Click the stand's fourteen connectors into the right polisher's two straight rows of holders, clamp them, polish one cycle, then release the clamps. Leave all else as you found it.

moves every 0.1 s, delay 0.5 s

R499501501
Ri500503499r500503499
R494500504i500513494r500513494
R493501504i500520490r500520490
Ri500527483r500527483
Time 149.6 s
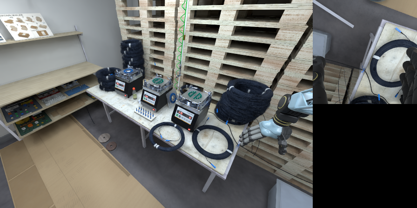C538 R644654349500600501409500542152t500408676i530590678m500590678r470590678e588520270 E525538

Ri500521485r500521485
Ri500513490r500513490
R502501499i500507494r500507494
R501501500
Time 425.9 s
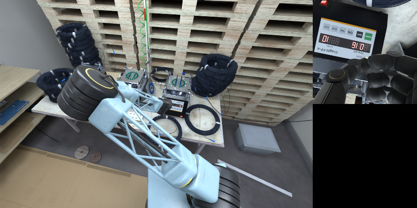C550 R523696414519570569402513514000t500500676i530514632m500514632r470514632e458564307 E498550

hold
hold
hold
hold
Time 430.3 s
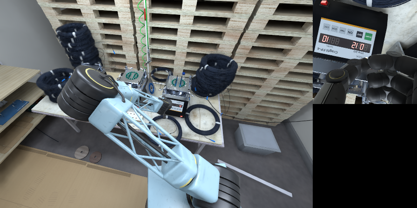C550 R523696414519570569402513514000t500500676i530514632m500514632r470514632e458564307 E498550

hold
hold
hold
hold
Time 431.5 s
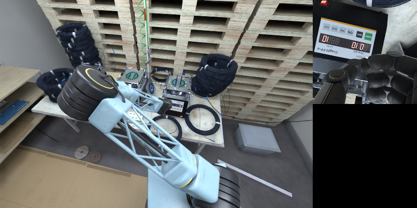C550 R523696414519570569402513514000t500500676i530514632m500514632r470514632e458564307 E498550

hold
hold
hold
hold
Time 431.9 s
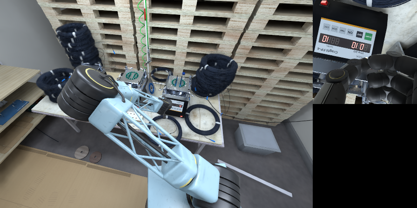C550 R523696414519570569402513514000t500500676i530514632m500514632r470514632e458564307 E498550

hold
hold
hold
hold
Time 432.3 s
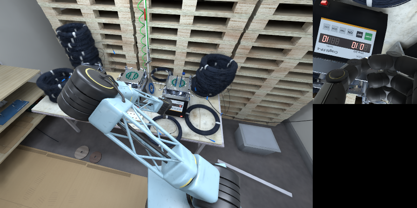C550 R523696414519570569402513514000t500500676i530514632m500514632r470514632e458564307 E498550

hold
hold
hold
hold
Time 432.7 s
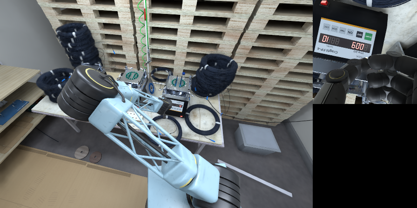C550 R523696414519570569402513514000t500500676i530514632m500514632r470514632e458564307 E498550

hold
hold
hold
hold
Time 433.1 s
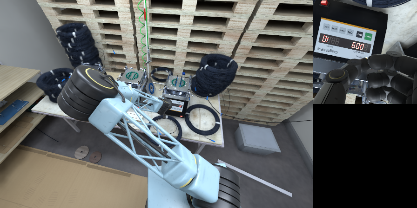C550 R523696414519570569402513514000t500500676i530514632m500514632r470514632e458564307 E498550

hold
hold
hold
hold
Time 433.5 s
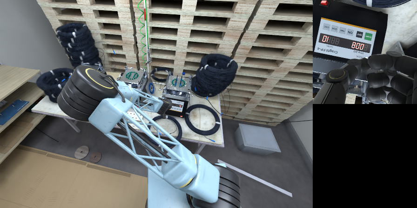C550 R523696414519570569402513514000t500500676i530514632m500514632r470514632e458564307 E498550

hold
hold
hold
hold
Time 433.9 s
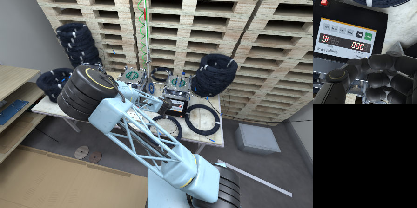C550 R523696414519570569402513514000t500500676i530514632m500514632r470514632e458564307 E498550

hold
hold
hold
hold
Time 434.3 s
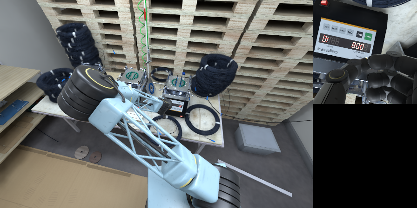C550 R523696414519570569402513514000t500500676i530514632m500514632r470514632e458564307 E498550

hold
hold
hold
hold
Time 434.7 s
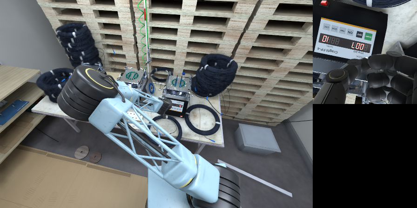C550 R523696414519570569402513514000t500500676i530514632m500514632r470514632e458564307 E498550

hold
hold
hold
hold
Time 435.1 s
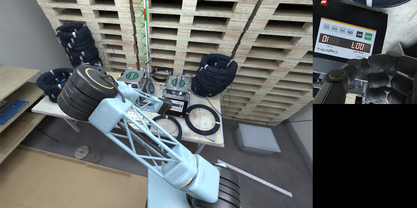C550 R523696414519570569402513514000t500500676i530514632m500514632r470514632e458564307 E498550

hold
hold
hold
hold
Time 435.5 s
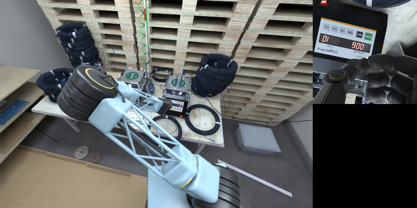C550 R523696414519570569402513514000t500500676i530514632m500514632r470514632e458564307 E498550

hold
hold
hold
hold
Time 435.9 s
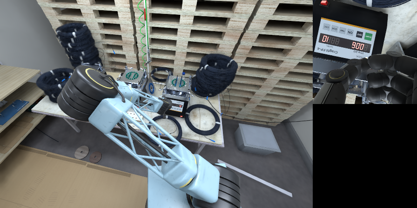C550 R523696414519570569402513514000t500500676i530514632m500514632r470514632e458564307 E498550

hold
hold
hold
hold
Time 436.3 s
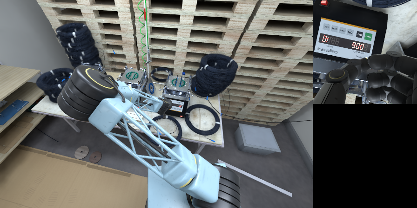C550 R523696414519570569402513514000t500500676i530514632m500514632r470514632e458564307 E498550

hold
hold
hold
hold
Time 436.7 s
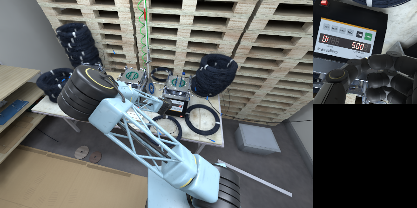C550 R523696414519570569402513514000t500500676i530514632m500514632r470514632e458564307 E498550

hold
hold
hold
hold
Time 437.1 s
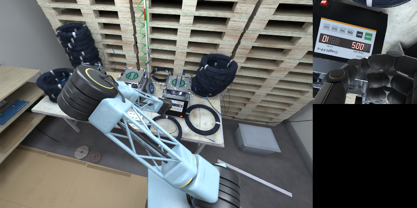C550 R523696414519570569402513514000t500500676i530514632m500514632r470514632e458564307 E498550

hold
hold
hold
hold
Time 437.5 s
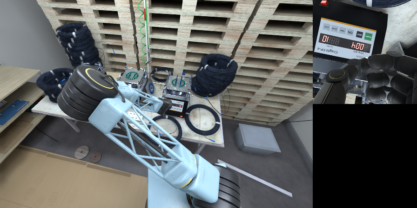C550 R523696414519570569402513514000t500500676i530514632m500514632r470514632e458564307 E498550

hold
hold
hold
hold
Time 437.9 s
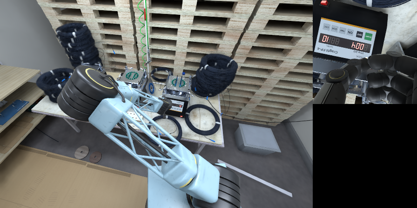C550 R523696414519570569402513514000t500500676i530514632m500514632r470514632e458564307 E498550

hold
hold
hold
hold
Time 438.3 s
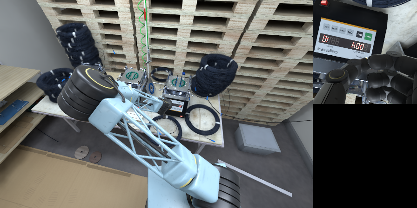C550 R523696414519570569402513514000t500500676i530514632m500514632r470514632e458564307 E498550

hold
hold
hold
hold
